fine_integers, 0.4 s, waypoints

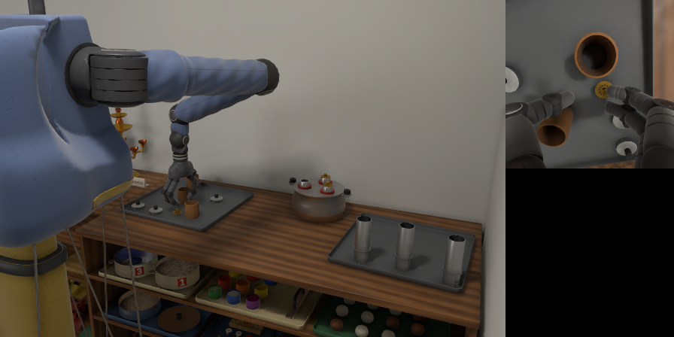R 681 39 51, 1 1 -100, -95 31 -1, 51, tips 0 -37 163, 15 36 165, -15 37 165. Base. Camera -838 -1066 823, 84 43 -32, 46 -89 -1
68056,3863,5082,-18333,25371,11,5065,0,-3669,16298,1517,3622,16461,-1517,3668,16494,0,0,0

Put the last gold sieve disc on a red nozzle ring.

65648,4849,3274,-19061,24847,-5,5019,0,-3654,16068,1517,3504,16132,-1517,3531,16166,42,38,2
